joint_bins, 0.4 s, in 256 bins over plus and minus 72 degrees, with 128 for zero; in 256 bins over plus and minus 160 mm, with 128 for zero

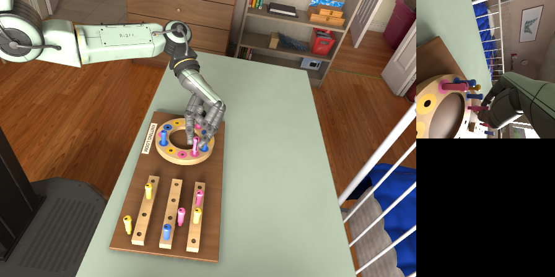R joints -30 7 83 -60 -86 32, 546 35 78, -11 -71 -70, 97 -23 9, 0, tips 20 42 149, 22 68 151, 8 54 76, -14 52 67. Torso joints 746. Camera 573 -467 582, 0 71 -70, 98 13 13

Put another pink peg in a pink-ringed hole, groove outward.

128 128 126 128 129 129 0 128 128 128 128 128 128 128 128 128 128 128 128 128
